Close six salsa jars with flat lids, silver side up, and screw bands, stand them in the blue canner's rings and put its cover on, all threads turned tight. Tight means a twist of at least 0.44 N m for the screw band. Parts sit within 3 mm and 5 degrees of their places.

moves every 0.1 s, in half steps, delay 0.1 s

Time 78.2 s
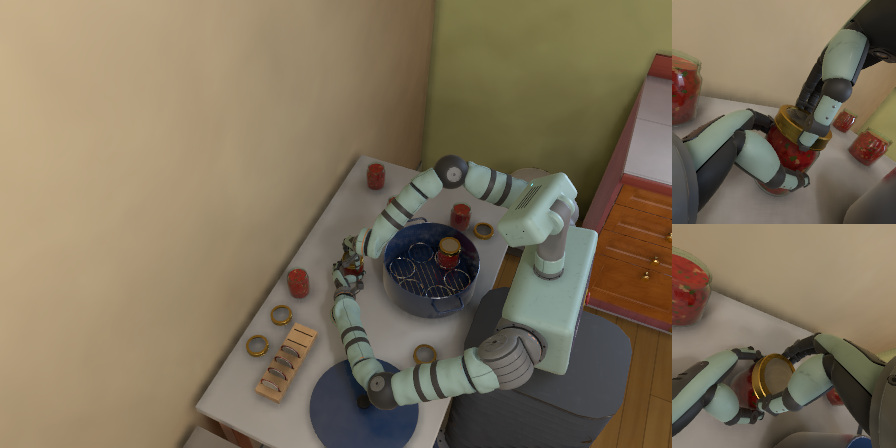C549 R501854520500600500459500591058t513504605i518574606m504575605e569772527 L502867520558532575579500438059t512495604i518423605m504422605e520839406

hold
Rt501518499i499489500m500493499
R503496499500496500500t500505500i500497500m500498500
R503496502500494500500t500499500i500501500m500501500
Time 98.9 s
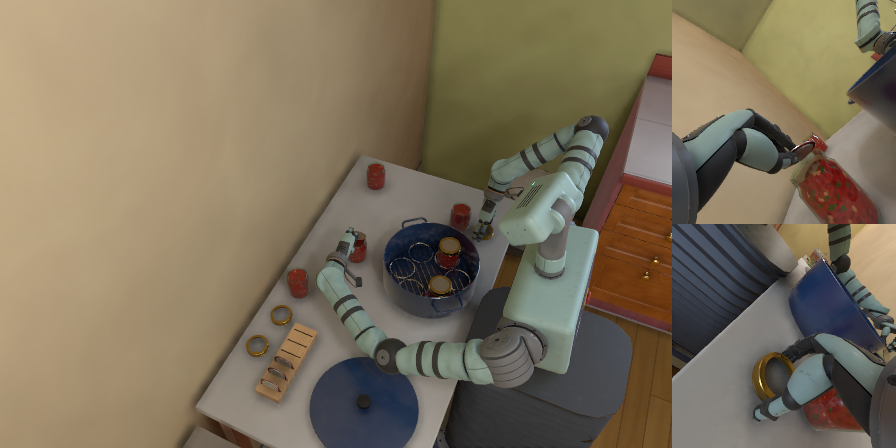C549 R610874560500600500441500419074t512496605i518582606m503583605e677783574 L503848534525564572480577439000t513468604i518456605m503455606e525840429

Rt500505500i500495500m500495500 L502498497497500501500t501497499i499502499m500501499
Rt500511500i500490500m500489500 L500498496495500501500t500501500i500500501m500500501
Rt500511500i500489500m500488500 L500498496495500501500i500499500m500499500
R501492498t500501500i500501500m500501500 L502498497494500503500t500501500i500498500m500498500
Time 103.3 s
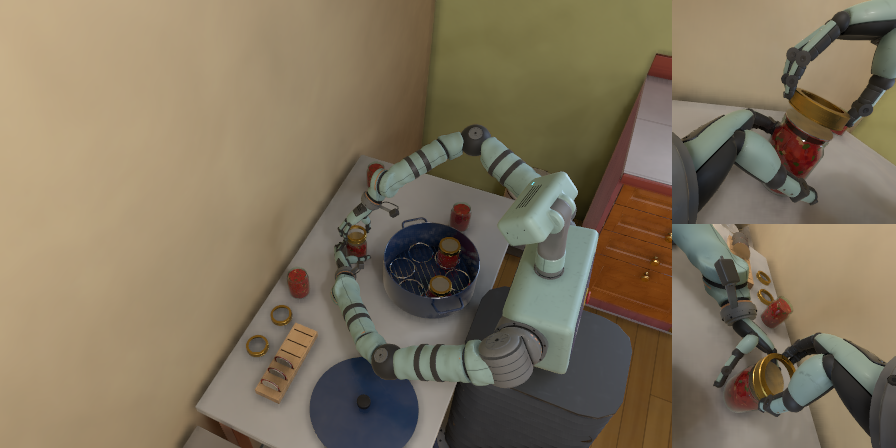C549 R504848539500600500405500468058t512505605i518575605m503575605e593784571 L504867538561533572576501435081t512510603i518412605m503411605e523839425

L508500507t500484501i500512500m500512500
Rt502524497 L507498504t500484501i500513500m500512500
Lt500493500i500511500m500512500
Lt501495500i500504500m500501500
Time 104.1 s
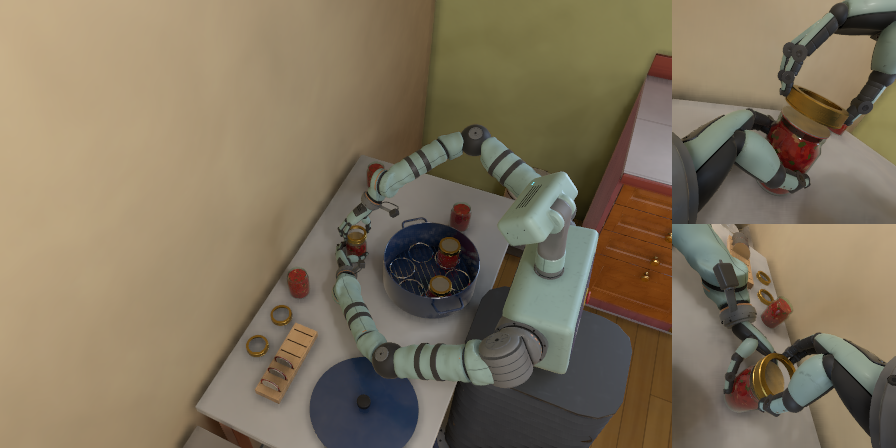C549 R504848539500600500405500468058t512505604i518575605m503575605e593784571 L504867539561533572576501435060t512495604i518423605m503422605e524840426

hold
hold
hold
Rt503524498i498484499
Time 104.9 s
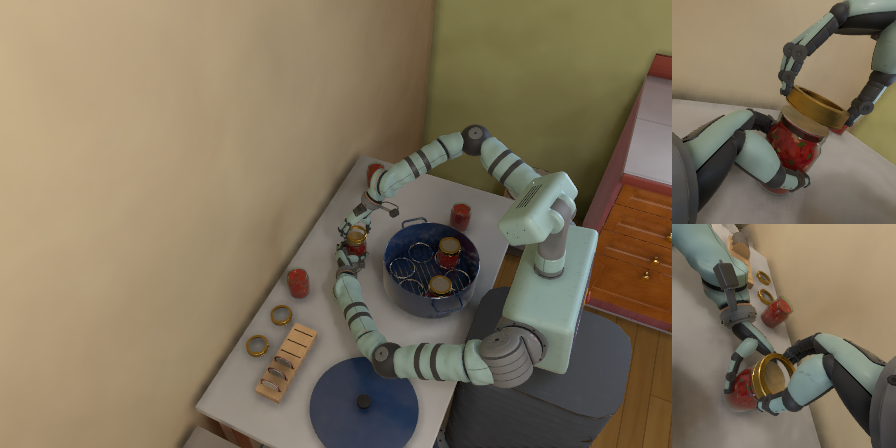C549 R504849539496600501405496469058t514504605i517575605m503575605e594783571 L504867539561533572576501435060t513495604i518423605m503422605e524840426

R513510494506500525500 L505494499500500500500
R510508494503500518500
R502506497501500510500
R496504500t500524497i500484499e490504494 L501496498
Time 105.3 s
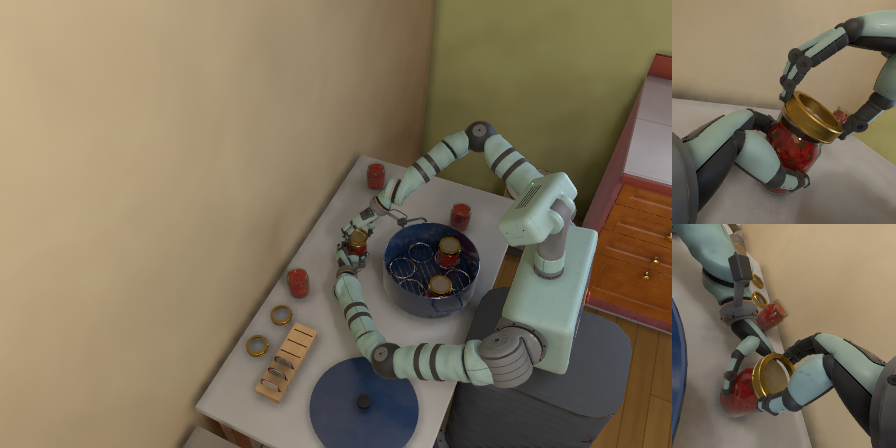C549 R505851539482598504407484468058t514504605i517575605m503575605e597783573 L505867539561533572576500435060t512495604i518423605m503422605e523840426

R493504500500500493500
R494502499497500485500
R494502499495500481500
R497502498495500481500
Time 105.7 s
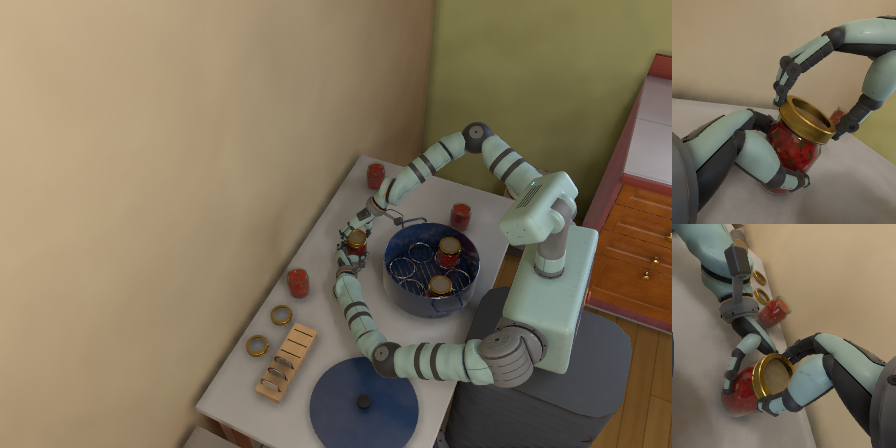C549 R504853539491600502405492469058t513504605i517574605m503574605e593782570 L504867539561533572576500435060t512495604i518423605m503422605e524839426

R502502497497498485500
R504500498499498490500
hold
hold
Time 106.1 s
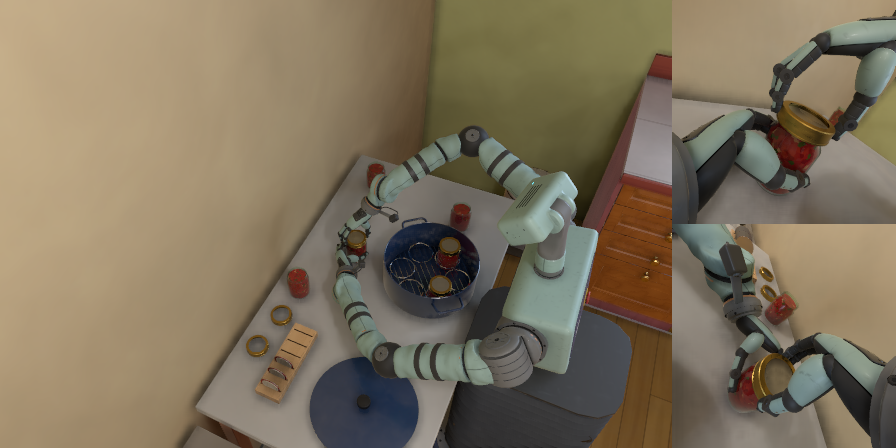C549 R504853539500600500405500468058t513504604i517574605m503574605e591784569 L505867539561533572576500435060t512495604i518423605m503422605e524839426

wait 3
R504498498
hold
Rt500525498
hold
hold
R503498499500516500500e491482488
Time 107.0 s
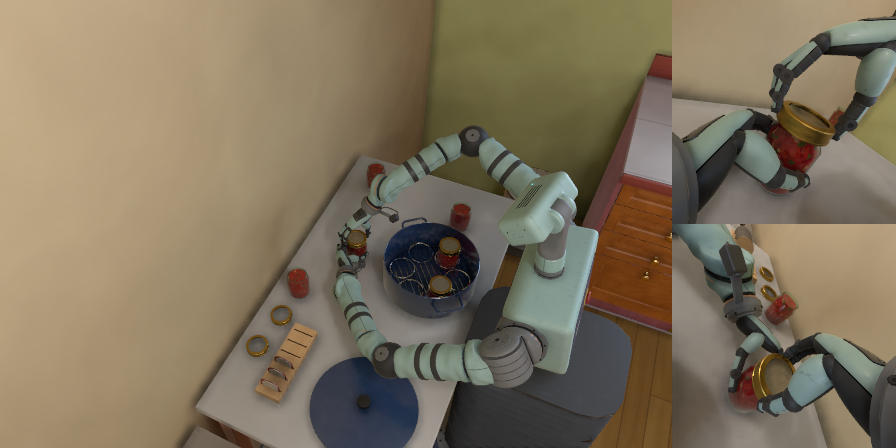C549 R504853539499600500405500468058t513504605i517574605m503575605e592784569 L505867539561533572576500435060t512495604i518423605m503422605e524839426

R503498499500534500500
R502498497500556500500
R502498497500574500500
R502498497500584500500 L500496496500500500500
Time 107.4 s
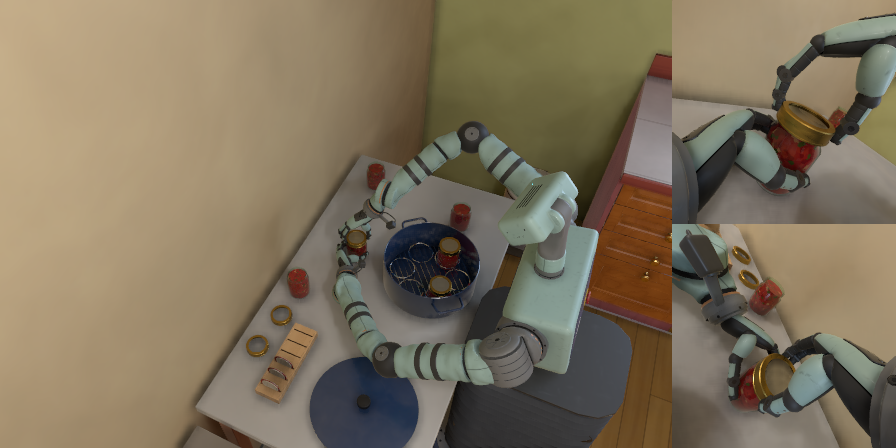C549 R504854539500600500400500507058t511504605i518574605m504575605e588773562 L505867539561533572576500435060t512495604i518424605m503422605e524840426

R501498498500592500500e456476437
R501498498500596500500
R501498498500596500500
R501498498500594500500 L501494498
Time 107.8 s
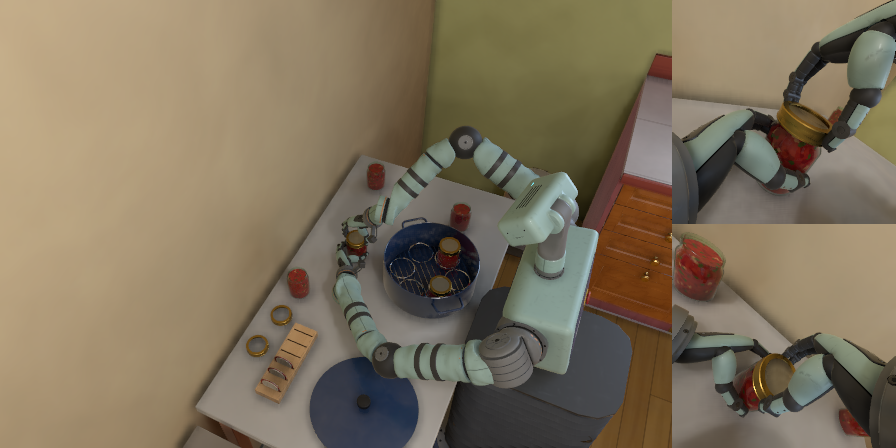C549 R504854539500600500422500563058t511504605i518574605m504575605e581769552 L505867539561533572576500435060t512495604i519424605m504422605e524840426

R501498498502596501500
R501498498502596501500t503525497
R501498498500594500500
R501498498499594502500e464566451
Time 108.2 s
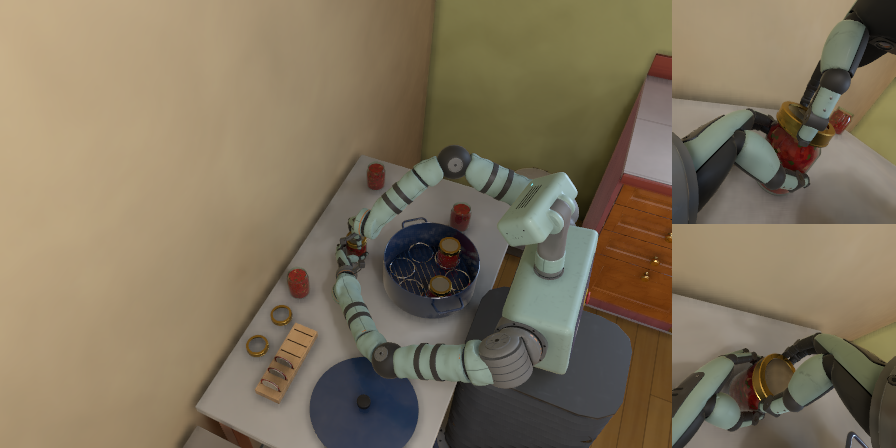C549 R503854539500600500492500600058t511504605i518574605m504575605e570773532 L504867539561533572576500435060t512495604i518424605m504422605e524839426

R504498498499592502500e464586463 Lt503473497i499519499
R505498499500564500500
R505498499500526500500
R505498499500506500500
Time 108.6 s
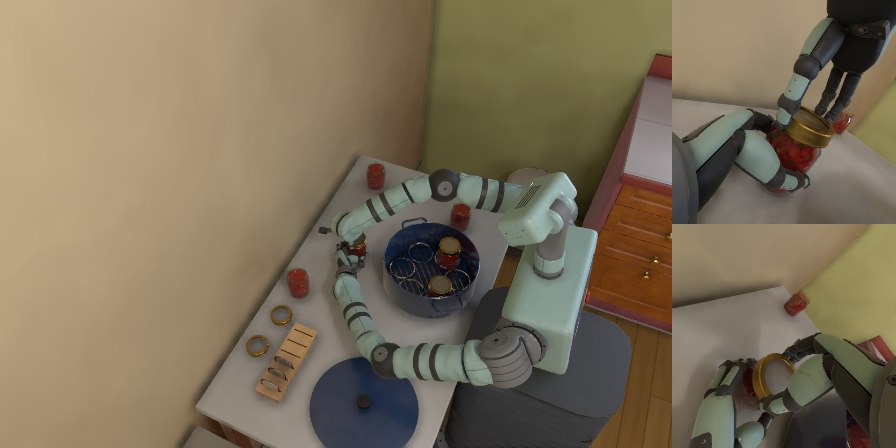C549 R503854539500600501538500592058t512505605i518575605m503575605e565784526 L504867539561533572576500435060t512496604i518424605m503423605e524839426

hold
hold
R503498499500498500500t503521499i499485500m501492500
R503498499500496500500t501510500i499493500m500496500
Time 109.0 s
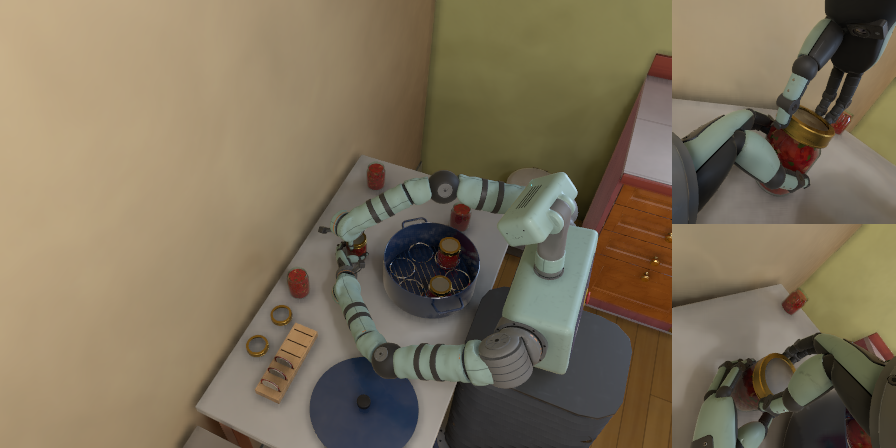C549 R504854539500600501538500592058t512505605i518575605m503575605e565785526 L504867539561533572576500435060t512495604i518424605m503423605e524839426

R504498500499494502500t499500500i500501500m499500500
R504498500499490502500t499499500m500501500
R504496500500480500500t500498500i500501500m500501500
R503496499500464500500t500498500i500501500m501502500 L503496499
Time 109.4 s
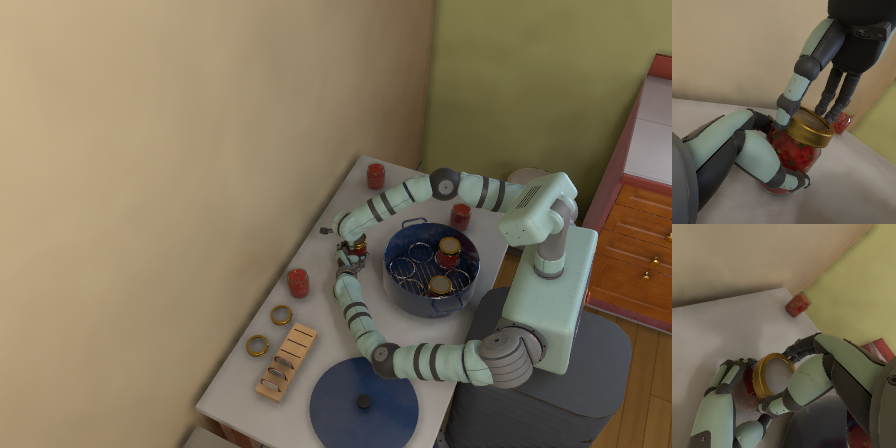C549 R504854539499600500530500596063t512502605i518578605m503577605e566782528 L504867539561533572576500435060t512495604i518424605m503423605e524839426

R503498499500440500500t500497500i500503500m501504500e521474547
R504496500500420500500t500492500i500507500m500508500
R504496500500410500500t500494500m500506500
R505496499500408500500i500503500m500502500
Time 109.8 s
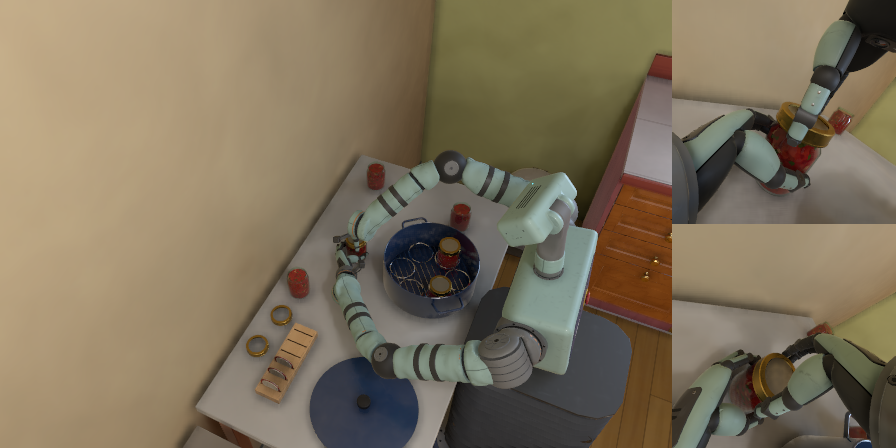C549 R504854539500600500474499597076t512495605i518584605m504584605e572775540 L504867539561533572576500435060t512495604i518424605m503423605e524840426

R504496498500408500500
R503498499500408500500i500499500
R503498502500408500500e547518574
R503498502500410500500
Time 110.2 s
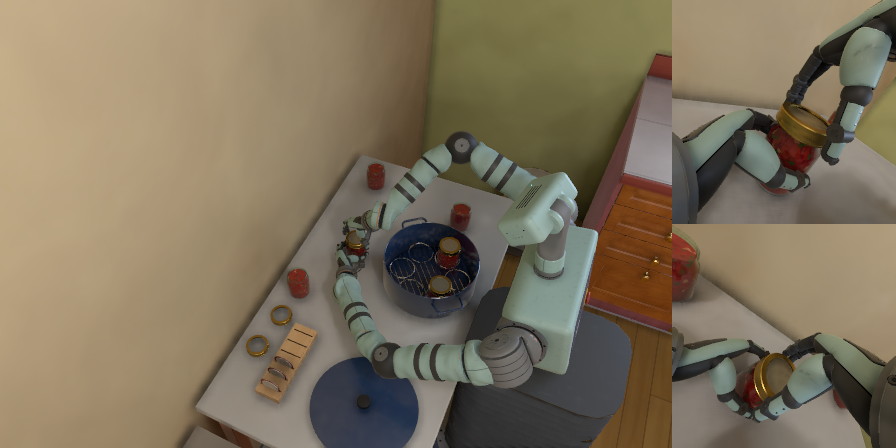C549 R504854538500600501423500564076t512495605i518584605m504584605e580774553 L504867539561533572576500435060t512495604i518424605m503423605e524840426

R503496502498410499500
R503498502498408499500
R502498504500410500500
R501498503499418502500
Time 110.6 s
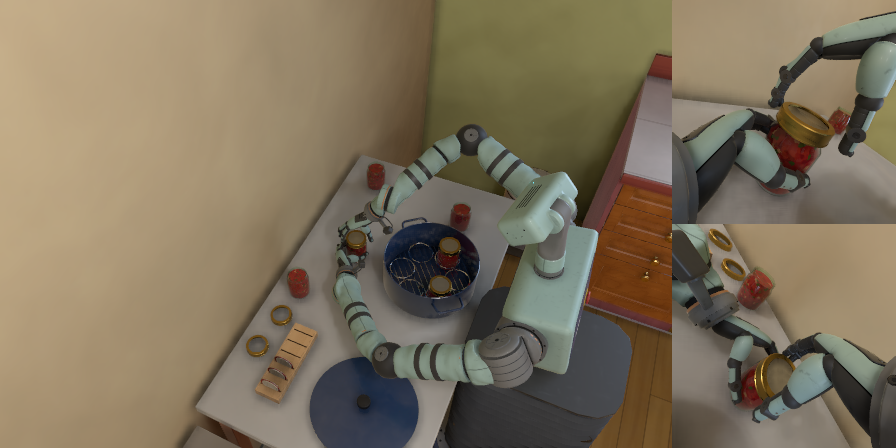C549 R505854539500600501400500491076t512495605i518584605m504584605e591781568 L505867539561533572576500435060t512495604i518424605m503423605e524840426

R501498503497448501500
R502498501497480501500 Lt504473496m499508500
hold
hold
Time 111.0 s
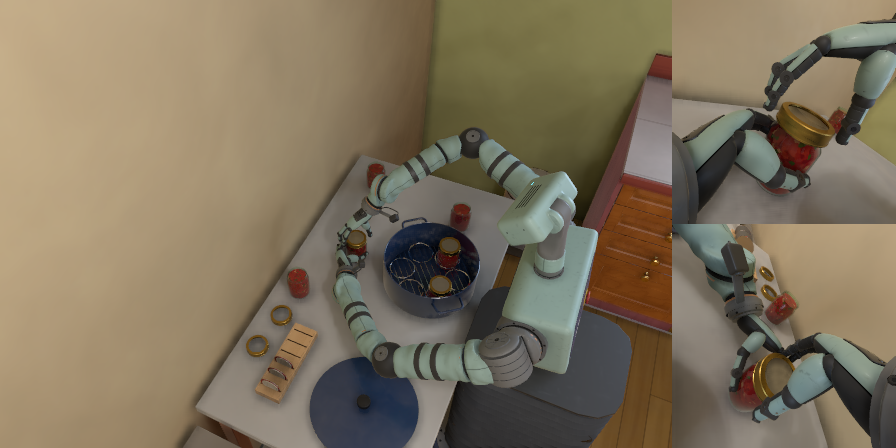C549 R504854539499600500405499468076t512495605i518584605m504584605e592787571 L504867539561533572576500435060t513495604i518424605m503423605e524840426

R501496498500504500500t500502500i500497500m500498500
R500498500500510500500t500507500i500491500m500492500e493488491
R501498498500522500500t500511500i500488500m500488500e489480487
R502496497500534500500t500510500i500489500m500488500
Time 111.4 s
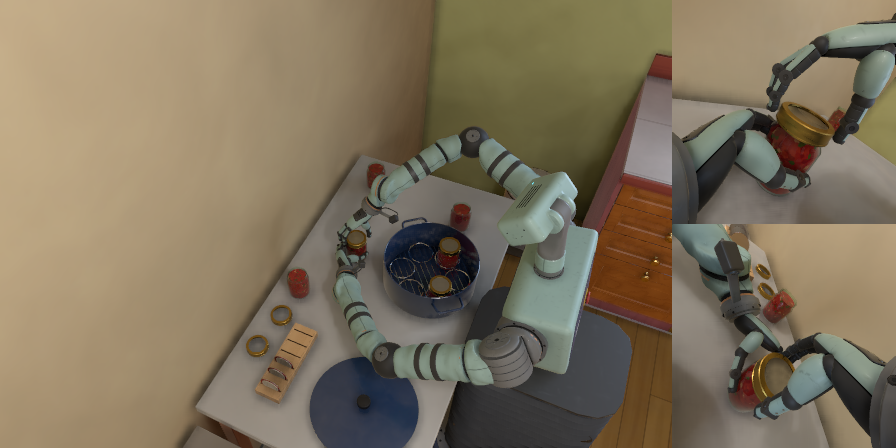C549 R504854539499600500403499476062t513502605i518576605m504577605e592784569 L505867539561533572576500435060t513495604i518424605m503423605e524840426

R502498497501558498500t500506500i500501500m500499500
R502498497501578498500t502508501i500495501m500499500
R502496497502590501500t502517500i499488500m500495500
R499496497502594501500t503524498i499481499m500490499e453478442
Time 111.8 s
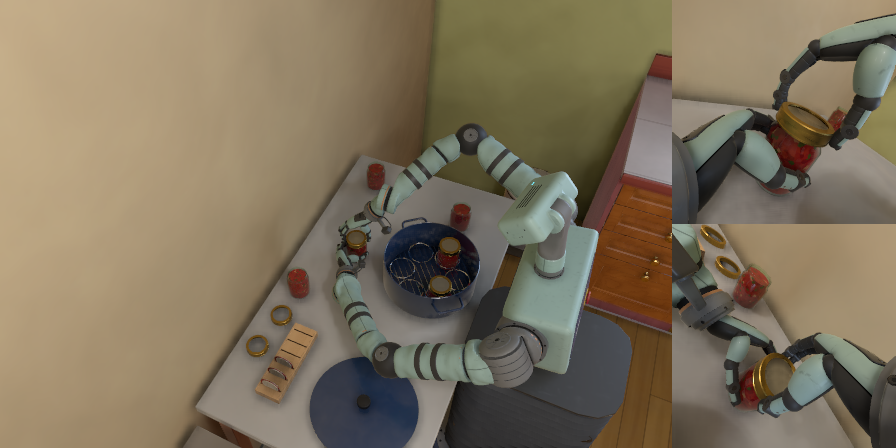C549 R504854539500600500404500529059t512504605i518575606m504576605e587776562 L505867539561533572576500435060t513495604i518424605m503423605e524840426

R499496497502594501500
R501496498500594500500t503524498e449486421
R501496498500594500500 Lt502473496
R501496498502594501500
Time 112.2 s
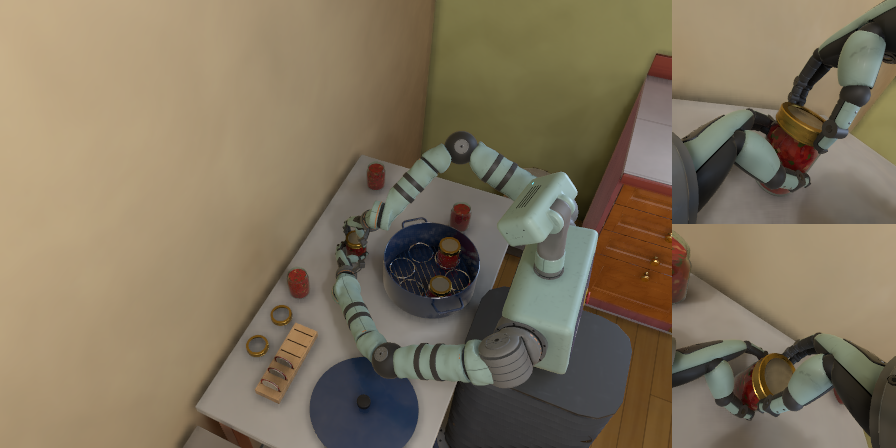C549 R503854539499600499446500584058t512504605i518574606m504575605e576772547 L504867539561533572576500435060t513495604i518424605m503423605e524840426

R503496499503594499500
R503496499501594498500
R501496498500594500500
R502496497500590500500
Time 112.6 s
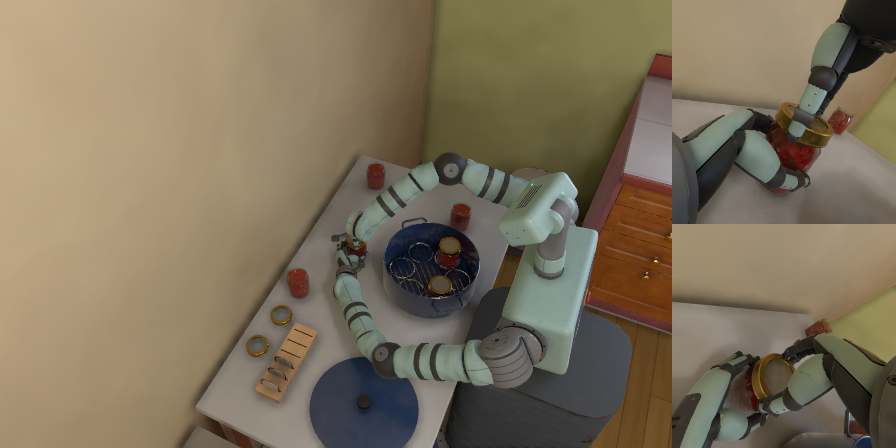C549 R503854539499600500514500599058t512504605i518574606m503574605e568779531 L504867539561533572576500435060t513495604i518423605m503422605e524839426

R505496496500558500500
hold
hold
Rt503520499i499486499m500493499
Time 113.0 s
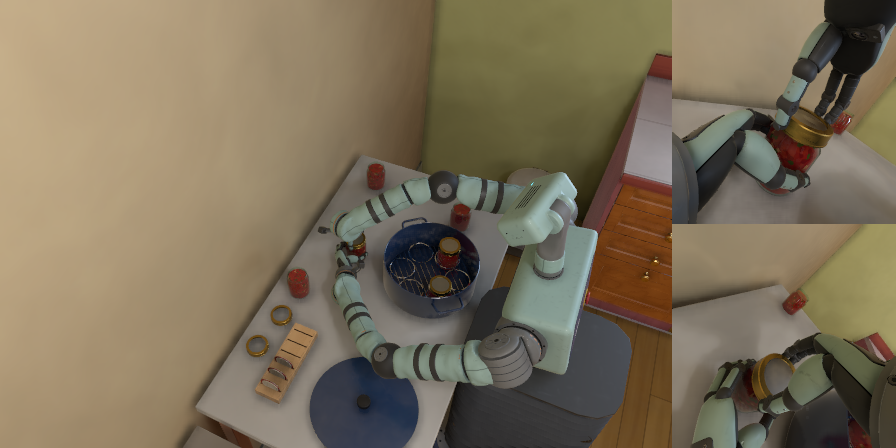C549 R503854539499600501538499592058t512504605i518574606m503575605e565785526 L504867539561533572576500435060t513495604i518424605m503422605e524839426

R503496499498496499500t501508500i500495500m500497500
R503496499498494499500t500499500i500501500m500501500
R503496499500490500500i500501500m500501500
R503496499500480500500t500498500i500501500m500501500
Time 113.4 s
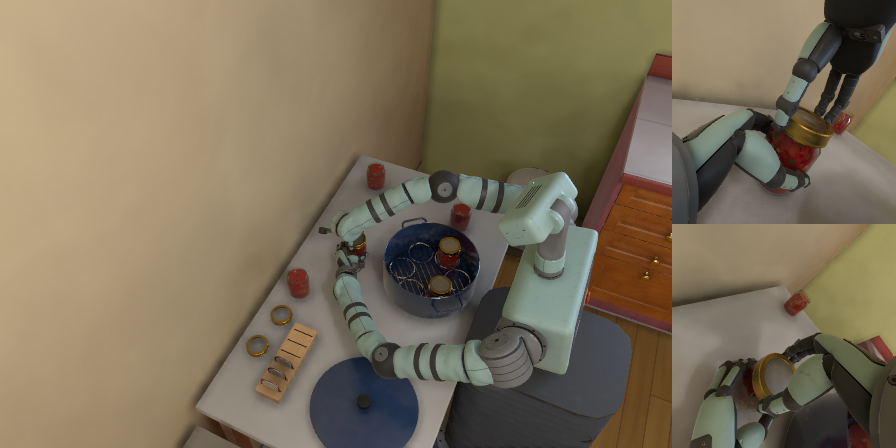C549 R503854539500600501534499594062t512502605i518577605m503576605e565784527 L504867539561533572576500435060t513495604i518423605m502422605e524839426

R504496498500466500500t500498500i500501500m500502500
R505496499500440500500t500495500i500505500m500506500
R504498500500418500500t500494500i500507500m501508500
R504496500500410500500m500505500
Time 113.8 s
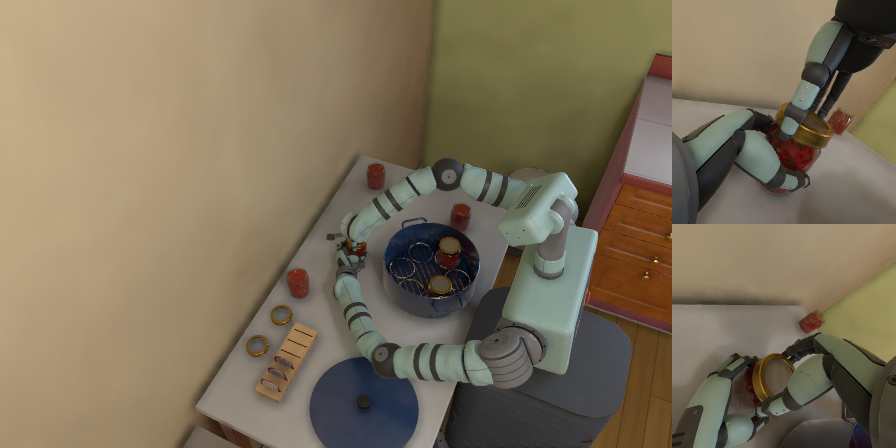C549 R503854539500600501500499600070t512498605i518580605m503581605e568779532 L504867539561533572576500435060t512495604i518424605m503422605e524840426

R504496500500408500500i500502500m500502500
R503496499499408502500
R503498499497410501500t501500500
R504498500498410499500
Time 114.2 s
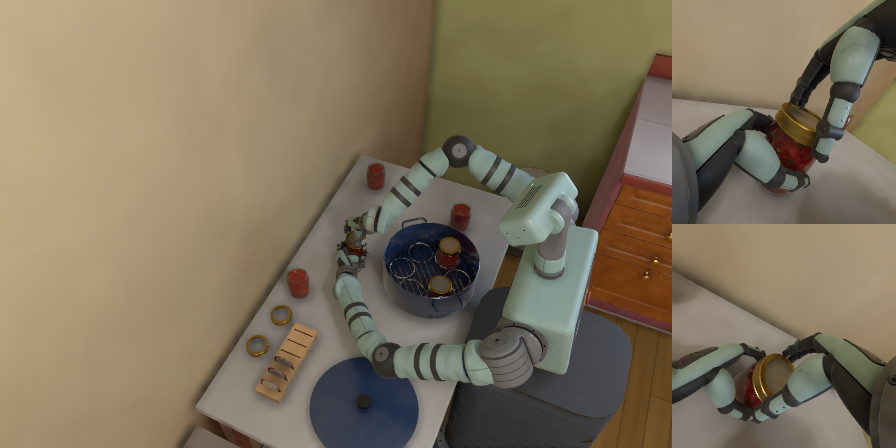C549 R504854539500600500430500571077t512495605i518584605m503584605e579773552 L504867539561533572576500435060t512495604i518424605m503422605e524840426

R503496502500408500500
R503498502500408500500
R503498502500408500500
R501498503500410500500
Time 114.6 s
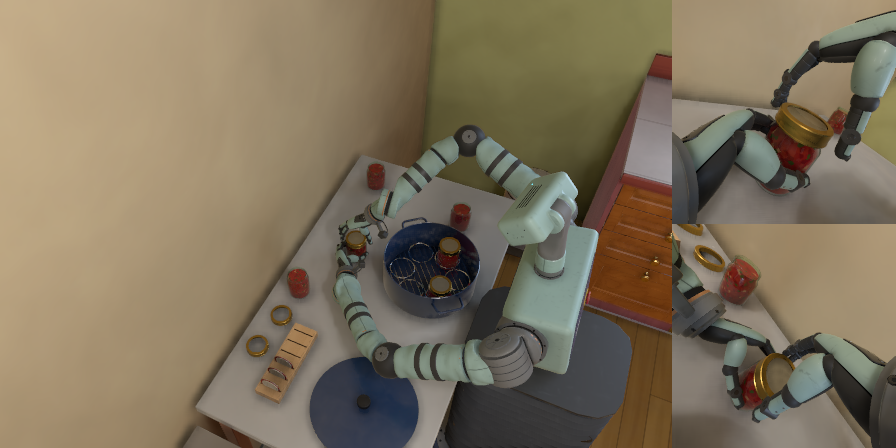C549 R504854539500600501400500508077t513495605i518584605m503584605e589779565 L505867539561533572576500435060t512495604i518424605m503422605e524840426

R501498503499416502500e523562536 Lt501473496m501508499
R501498503497446501500
hold
hold
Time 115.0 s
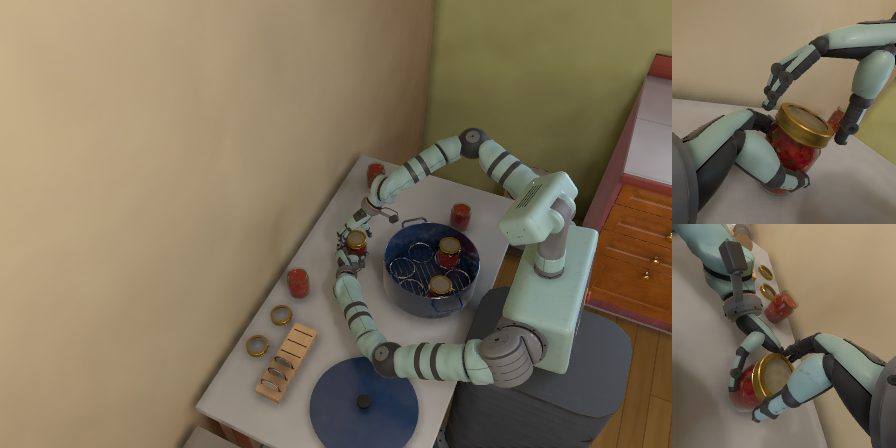C549 R504854539499600500405500468077t513495605i518584605m503584605e592787570 L504867539561533572576500435060t512495604i518423605m503422605e524839426

R502498497500500500500
hold
hold
R503498499500506500500t500501500i500498500m500498500
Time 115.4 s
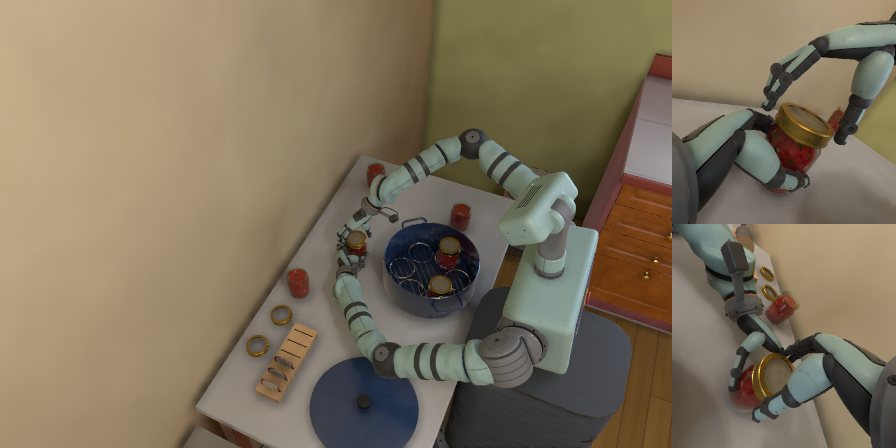C549 R504854539499600500405500468077t513495605i518584605m503584605e592787571 L504867539561533572576500435060t512495604i518423605m503422605e524839426

R503498499500510500500t500507500i500492500m500492500
R502496497500520500500t500511500i500488500m500488500
R502496497500534500500t500510500i500489500m500488500
R502496497500558500500t500509500i500501500m500495500
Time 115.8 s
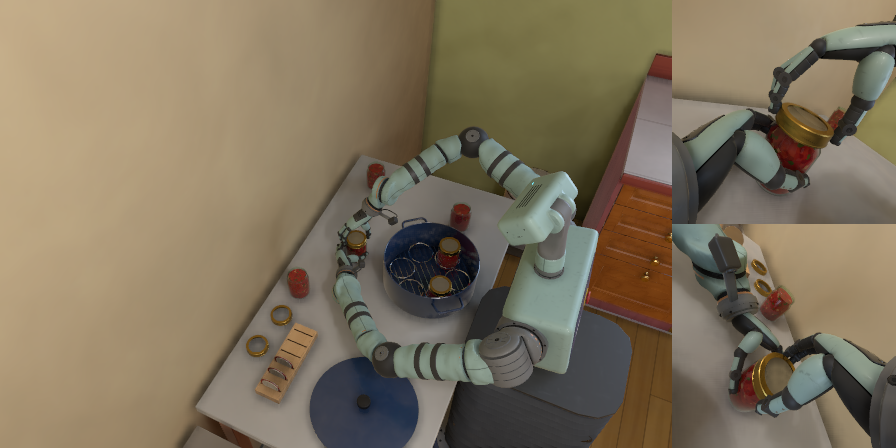C549 R504854539500600500401500483060t512502605i518575605m503575606e591783569 L505867539561533572576500435060t512495604i518424605m503422605e524839426

R502496497500580500500t501506500i500496500m500498499
R502496497500590500500t502516500i499489500m500495499
R499496497500594500500t502524498i499482499m500491499
R499496497502594501500
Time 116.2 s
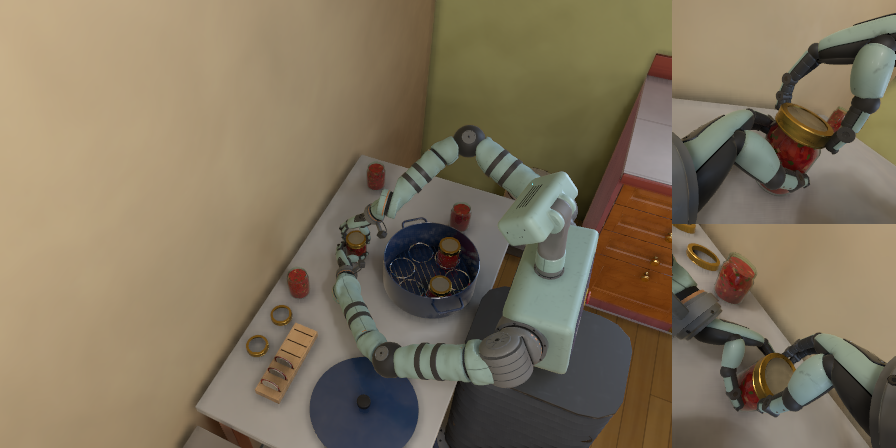C549 R504854539500600499411500546059t512504605i518575605m503575605e584777560 L505867539561533572576500435060t512495604i518423605m503422605e524839426

R501496498502594501500t502525498i499482499m500490499
R503496499500596500500 Lt502474496
R503496499501596498500i499483499e445504412
R501496498501594498500t502526497
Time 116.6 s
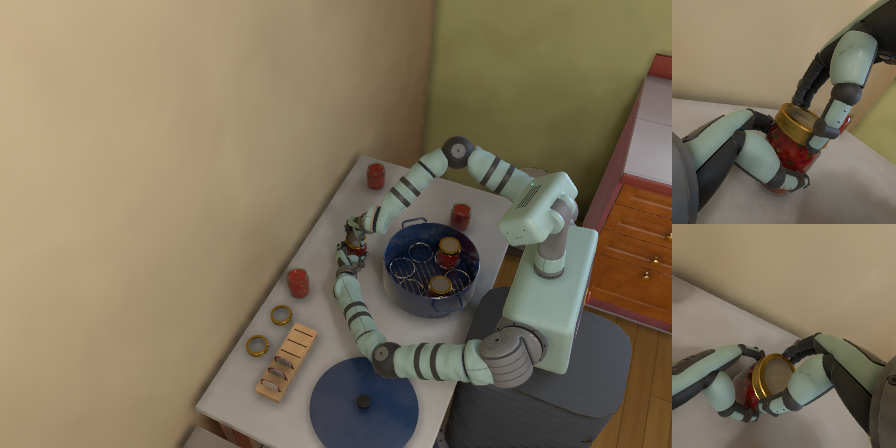C549 R504855539499600500463500593058t513503605i518574606m503574605e574775544 L505867539561533572576500435060t512495604i518424605m503422605e524839426

R502496497500594500500
R503496499500594500500
R503496499500590500500
R504496498500558500500
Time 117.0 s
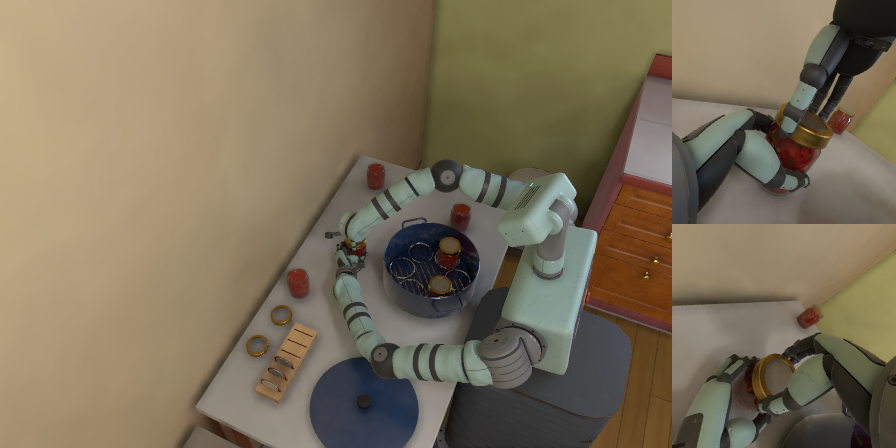C549 R503855539499600500531500595058t512503605i518574606m503574605e566784529 L504867539561533572576500435060t512495604i518424605m503422605e523840426

hold
hold
R505494499500500500500
Lt503473497
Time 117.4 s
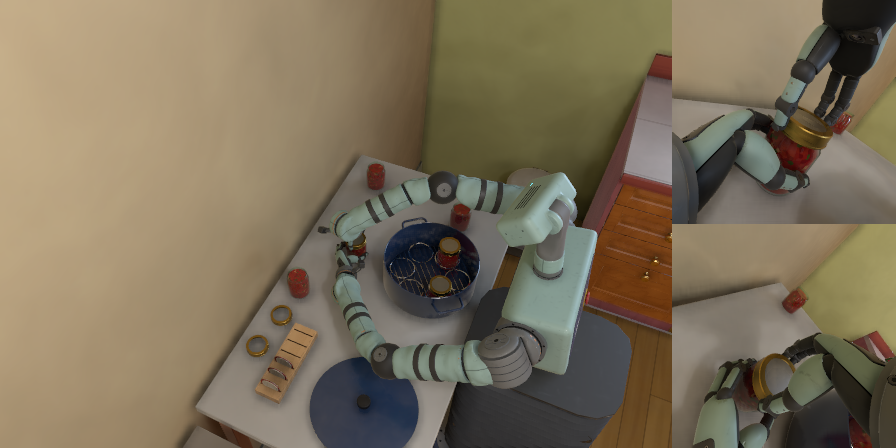C549 R503855539500600500540500592058t512504605i518574606m503574605e565786527 L504867539561533572576500435060t512495604i518424605m503422605e523840426

R503496499
hold
Rt503520499i499486499m501492499
R504496498500498500500t501508500i500495500m500497500
R503496499500496500500t500499500i500501500m500501500
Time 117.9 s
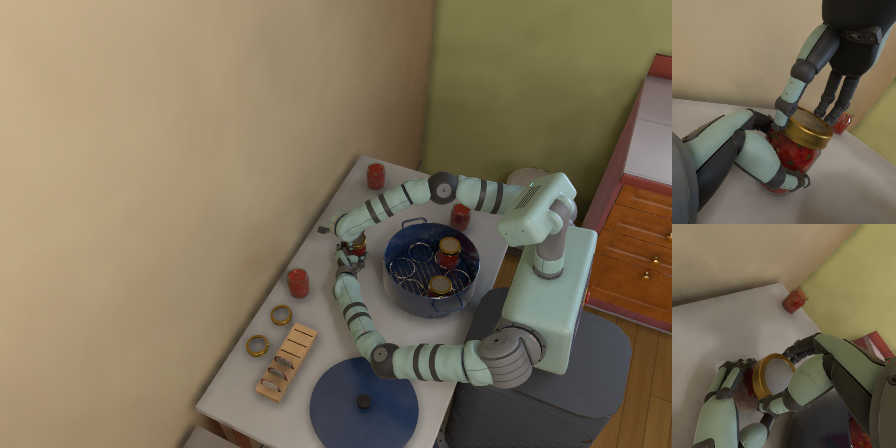C549 R503855539500600500539500592058t512504605i518574605m503575605e565786527 L504867539561533572576500435060t512495604i518424605m503422605e523840426

R503496499499494502500t500499500i500501500m500501500
R504496500499492502500t500498500i500501500m500501500
R504496500500482500500t500498500i500501500m500502500
R504496498500468500500t500495500i500505500m500506500
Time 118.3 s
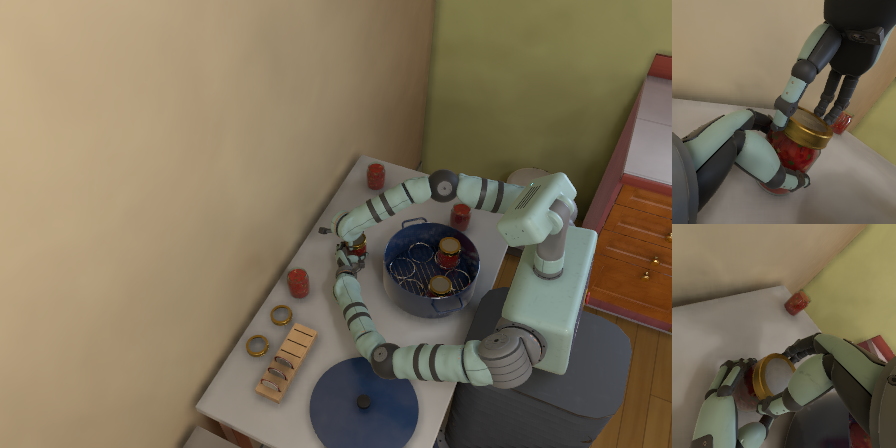C549 R503855539499600500534500594063t512501605i518577605m503577605e566784528 L504867539561533572576500435060t512495604i518424605m503422605e523840426

R503496499500442500500t500494500i500507500m500508500
R504496500500420500500m501505500
R505496499500410500500
R505496499500408500500
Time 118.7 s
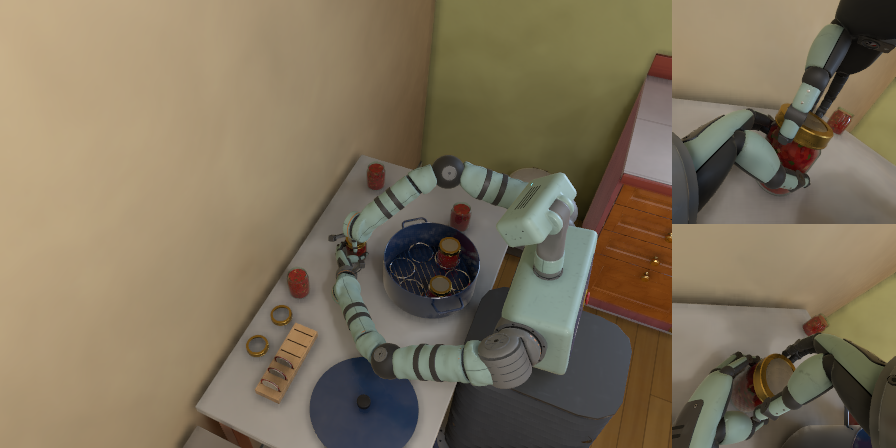C549 R503854539500600500486500599076t512495605i518584605m503584605e572776540 L504867539561533572576500435060t512495604i518424605m503422605e523840426

R504496500500408500500
R503498499500408500500e544504572
R502498501500408500500
R503496502500408500500
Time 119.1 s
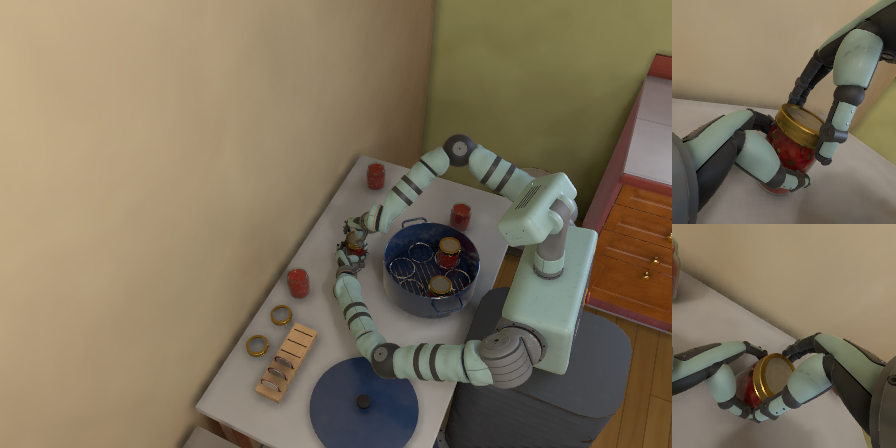C549 R504854538500600501425500566077t512495605i518584605m504584605e582775556 L504867539561533572576500435060t512495604i518424605m503422605e524839426

R505498503498408499500
R503498502498408499500
R502498504499410502500
R501498503499414502500e519562534
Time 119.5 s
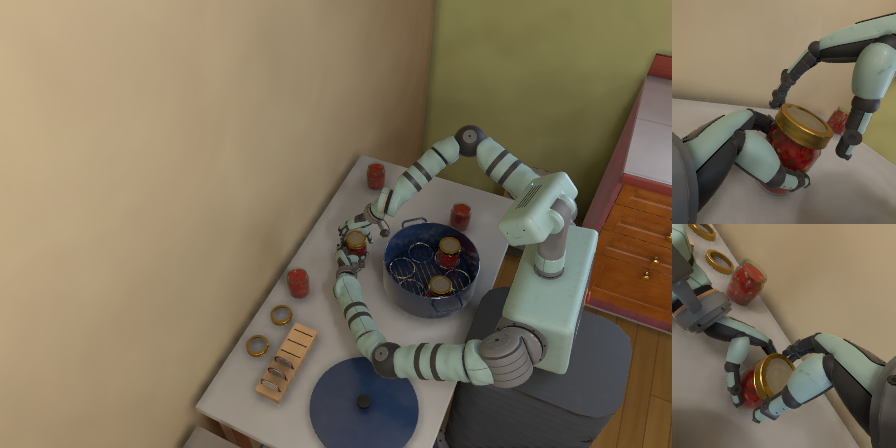C549 R504854539501600501401500510077t512495605i518584605m504584605e589780566 L505867539561533572576500435060t512495604i518424605m503422605e524840426

R499498502499444502500
R502498501497478501500
hold
R504498498500500500500
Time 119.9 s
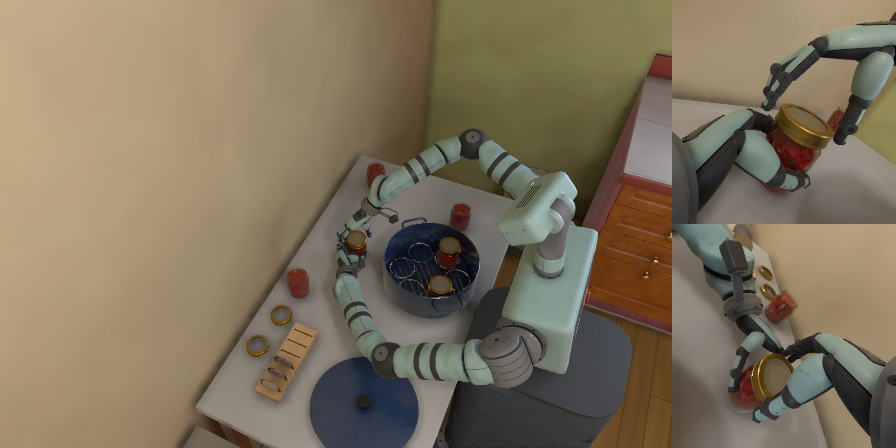C549 R504854539499600500405499468077t512495605i518584605m504584605e592788571 L504867539561533572576500435060t512495604i518424605m503422605e524839426

hold
Rt501501500i500498500m500499500 Lt503471496i499521499m499509500
R501498498500504500500t501507500i500492500m500493500 Lt504458489i499529496m499514499
R501498498500508500500t500511500i500488500m500488500 Lt505457488i499530495
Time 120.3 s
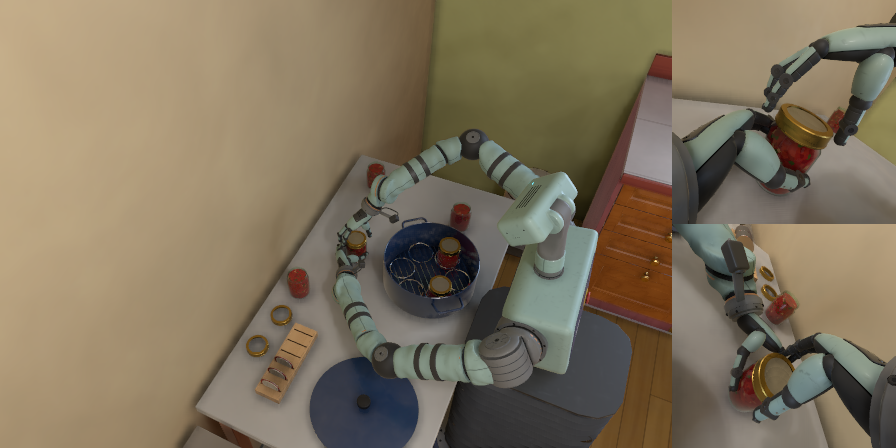C549 R504854539499600500405499468074t513496605i518583605m504583605e592788571 L505867539561533572576500435060t512495604i518424605m503423605e524840426

R504496498501518498500t500510500i500489500m500488500 Lt505455487i499532495m500516498
R504498498501530498500i500499500m500498500 Lt505457488i499531495
R502496497500550500500t501511500i499492500m500498499 Lt504460489i499528496m500514498
R502496497500570500500t503527498i499482499m500492499 Lt504464492i500525497m500512499
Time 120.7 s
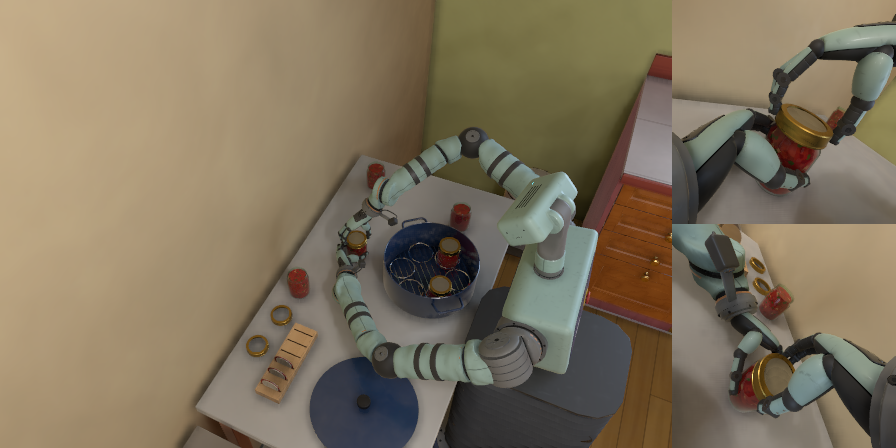C549 R504855539500600500401500486061t512503605i518576605m504576605e591783569 L505867539561533572576500435059t512495604i518424605m502423605e524840426

R502498497500580500500t504541491i499471496m500485497 Lt503468494i500522498m500511499
R499496497502582501500m500485498 Lt503472496i500520499m500509499
R499496497502580501500t505541490i499469495m500483498 Lt503474496i500518499
R501496498500580500500 Lt502475497m500508499
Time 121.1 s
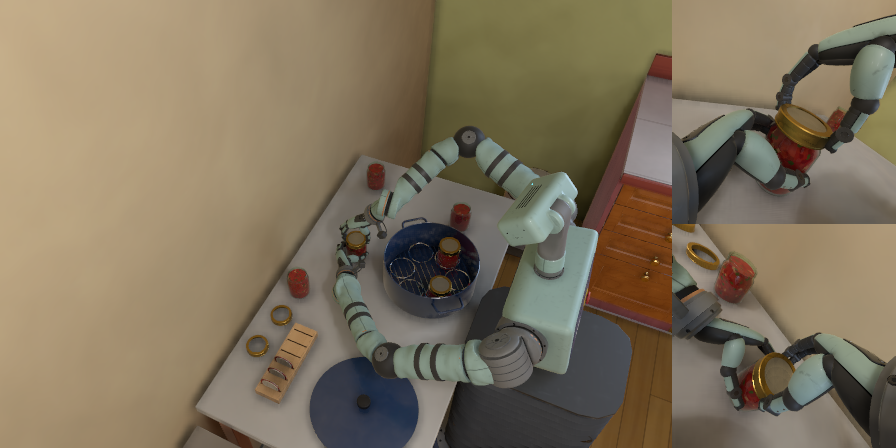C549 R504855539500600500410500543057t511505605i518575605m503575605e584778560 L504867539561533572576500435059t512495604i518424605m502423605e524840426

R501496498500578500500t505542489 Li499519499m500509499
R501496498502572501500 Lt503472496i499520499m500510499
R502496497500568500500 Lt503469495i499522498
R503496499500568500500 Lt503466494i499524498m500511499
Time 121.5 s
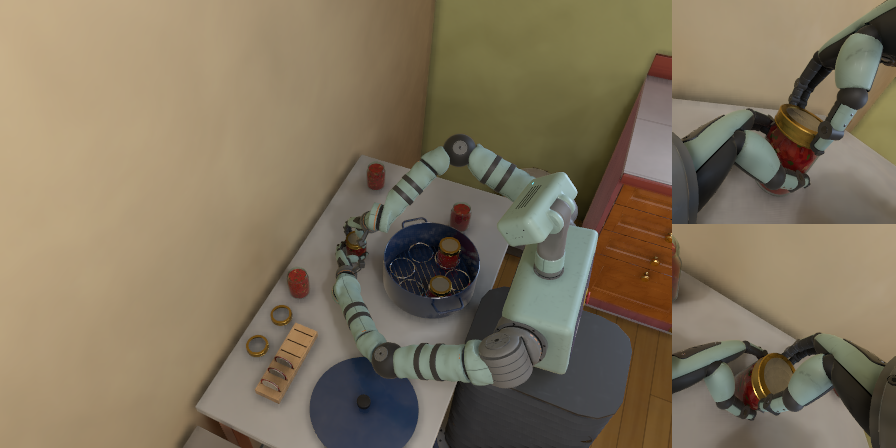C549 R504855539499600500447499585057t512505605i518574605m503574605e576777548 L504867539561533572576500435059t512495604i518424605m503423605e524840426

R503496499501568498500 Lt503465493i499525498m500512499
R501496498500566500500t509543489i498471495m500485497
R501498498500566500500t513543489m499484497
R503498499500568500500t518542490
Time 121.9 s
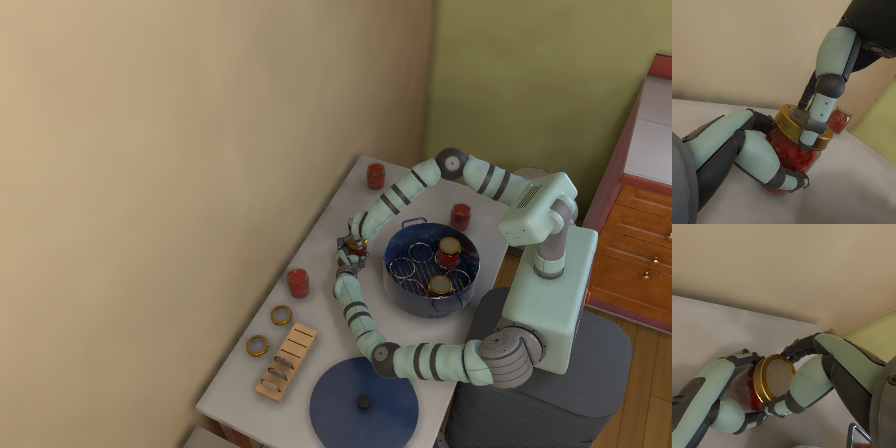C549 R503855539499600500493500600056t502505604i521573606m505575605e569780537 L505867539562533571575500434059t511495604i518425606m503423606e524839427

R503496499500500500500t521541490i496473495m498484497 L503496499500500500500t505464493i499524497
Rt525538492i495475496m498485498 Lt506464493
R505496503t523539491m498485497 Li499525497
Ri495475496m499486498
